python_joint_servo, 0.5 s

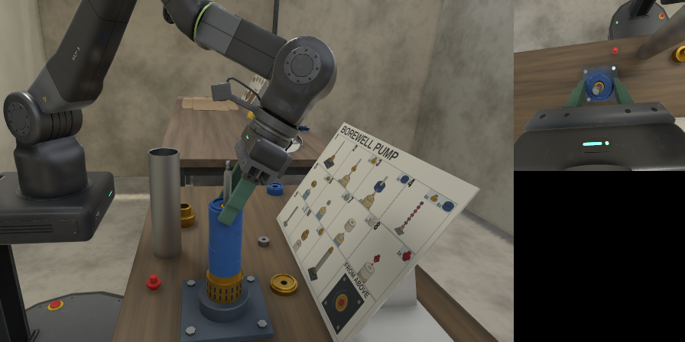R joints 33 51 60 -14 92 -29, 451 -393 913, -45 1 -89, 3 100 0, 50. Torso joints 387. Base. Camera 406 -839 1129, 18 92 -33, 98 -17 6
arm.servo_j([0.577, 0.894, 1.048, -0.239, 1.608, -0.508])
arm.gripper.move(0.050)
torso.move(0.387)
base.move(0.000, 0.000, 0.000)

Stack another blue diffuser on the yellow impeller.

arm.servo_j([0.577, 0.897, 1.046, -0.239, 1.607, -0.509])
arm.gripper.move(0.062)
